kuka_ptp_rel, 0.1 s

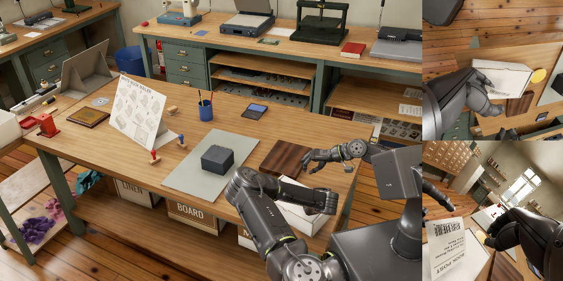R joints 66 35 -66 78 100 -40 -36, 635 -59 222, 20 36 -91, 45 79 41, 8, tips 12 29 104, 18 50 105, 4 50 105, -10 51 102, -23 52 92. L joints 96 13 -119 108 39 -69 -67, 547 -6 183, 99 -6 -16, 16 3 99, 25, tips 12 -13 104, 13 -66 106, 5 -36 62, -9 -34 55, -18 -33 50. Torso joints 829. Base. Camera -356 447 1155, 80 -12 -58, -20 -98 -7

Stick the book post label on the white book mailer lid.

R: PTP_REL {A1 -2.67, A2 -1.12, A3 3.14, A4 -2.71, A5 3.12, A6 -0.24, A7 -6.45}
R: GRIP(8.6)
L: PTP_REL {A1 -1.74, A2 1.05, A3 1.14, A4 -2.04, A5 -0.73, A6 3.53, A7 1.17}
